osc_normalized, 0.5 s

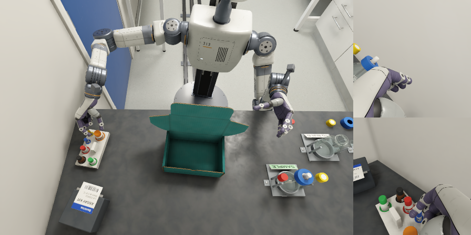R 633 -442 902, 49 41 -77, 64 -76 0, 23, tips 15 20 124, 15 73 126, 7 43 69, -10 41 60, -22 40 55. L 525 207 1035, 71 -70 8, -70 -71 -7, 96, tips 15 12 123, 21 -106 124, 4 -106 125, -13 -107 122, -28 -104 102. Base. Camera 892 -65 1638, -46 -7 -89, -18 98 1

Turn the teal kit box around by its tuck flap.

[0.001, 0.003, 0.175, 0.000, 0.000, 0.000, 0.54, 0.000, 0.000, 0.000, 0.000, 0.000, 0.000, -0.001, -0.002, 0.012, 0.000, 0.003, 0.009, -0.002, 0.001, 0.008, 0.000, 0.000, 0.000, 0.000, 0.000, 0.000, -1.00, 0.000, 0.000, 0.000, 0.000, 0.000, 0.000, 0.000, 0.000, 0.000, 0.000, 0.000, 0.000, 0.000, 0.000, 0.000, 0.000, 0.000, 0.000]
